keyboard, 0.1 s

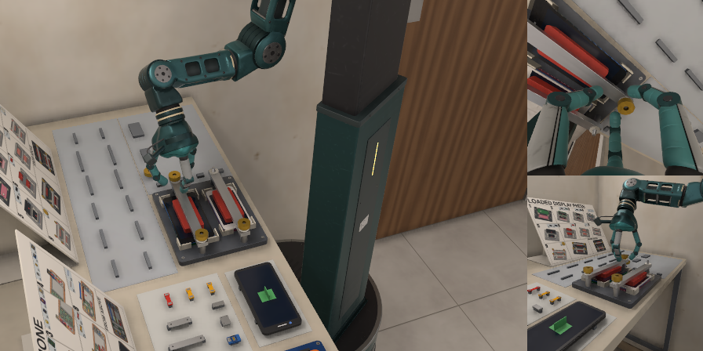R -165 963 1158, 0 100 1, -52 -1 85, 46, tips 0 -30 152, 26 15 152, -29 17 153. Base. Camera 1030, 2 63 77, 100 -3 0

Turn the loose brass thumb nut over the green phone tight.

> a8 w13 x3 B 0 0 0.1
